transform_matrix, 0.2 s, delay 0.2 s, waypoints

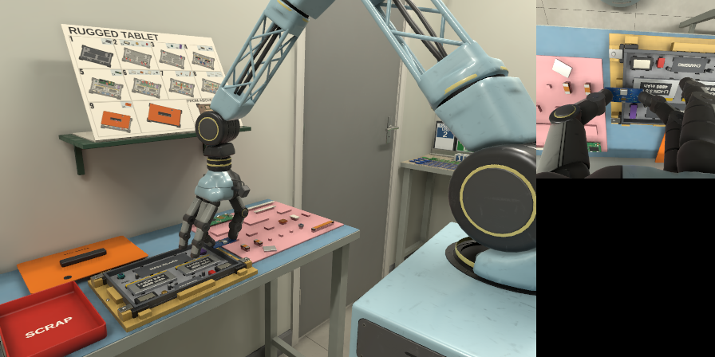R 669 16 83, 0 0 -100, 9 100 0, 44, tips 0 -35 176, 30 96 176, 0 32 178, -30 94 176. Base. Camera -9 570 461, 66 -71 -25, -73 -68 0
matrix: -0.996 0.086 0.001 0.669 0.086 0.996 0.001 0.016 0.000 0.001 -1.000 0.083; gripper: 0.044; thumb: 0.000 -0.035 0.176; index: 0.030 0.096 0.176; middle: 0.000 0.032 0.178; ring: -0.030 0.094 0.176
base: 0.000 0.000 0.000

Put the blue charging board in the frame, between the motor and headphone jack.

matrix: -0.996 0.084 -0.004 0.653 0.084 0.996 -0.005 0.068 0.003 -0.005 -1.000 0.083; gripper: 0.030; thumb: 0.000 -0.027 0.174; middle: 0.000 0.020 0.175
